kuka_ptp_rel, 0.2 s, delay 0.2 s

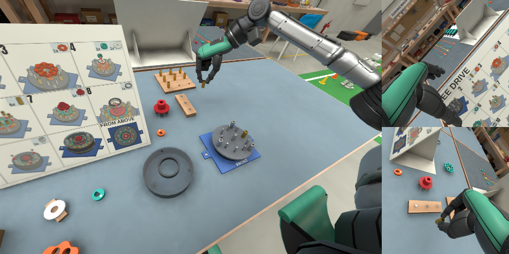R joints 110 71 -84 94 113 -70 -38, 563 -296 916, 1 -1 -100, 53 85 0, 1, tips 15 35 124, 16 56 126, 6 45 64, -10 43 56, -22 41 51. L joints 125 70 -68 108 92 -81 21, 531 256 1115, 17 -6 -98, -92 34 -18, 96, tips 15 12 123, 21 -106 124, 4 -106 125, -13 -107 122, -28 -104 102. Torso joints 137. Base. Head -26 35. Camera 196 -39 1167, 55 -36 -75, -42 -90 12

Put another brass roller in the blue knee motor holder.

R: PTP_REL {A1 -1.82, A2 5.97, A3 2.02, A4 8.08, A5 5.33, A6 -4.66, A7 -9.21}
R: GRIP(0.0)
L: PTP_REL {A1 0.06, A2 0.04, A3 0.04, A4 0.12, A5 0.02, A6 -0.06, A7 0.08}
